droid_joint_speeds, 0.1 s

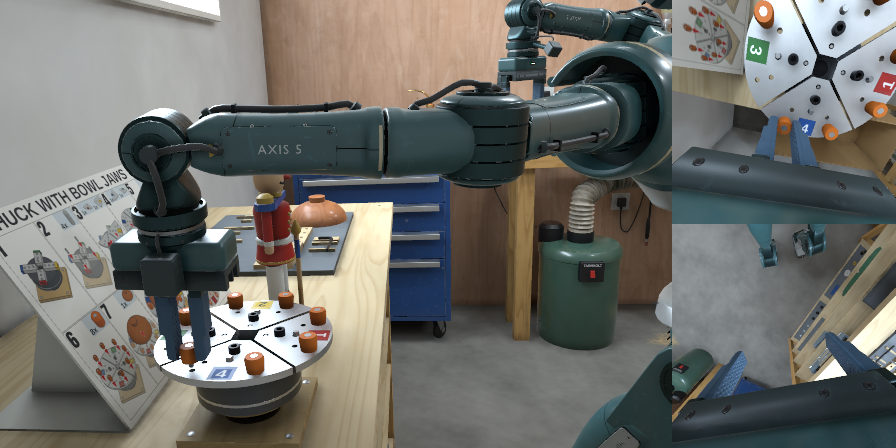R joints 116 34 -91 104 -66 98 -108, 402 -108 283, 0 0 -100, 0 100 0, 110. L joints 85 99 -82 46 92 -92 81, 196 784 136, 6 -3 -100, -72 -70 -3, 19. Torso joints 410. Base. Camera -327 993 403, 76 -60 -26, -63 -78 -6

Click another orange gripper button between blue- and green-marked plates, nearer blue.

[0.00, 0.00, 0.00, 0.00, 0.00, 0.00, 0.00, 0.00, -0.02, 0.00, -0.07, 0.01, 0.06, 0.06, 0.00, 1.00, 0.000, 0.000, 0.000, 0.00]
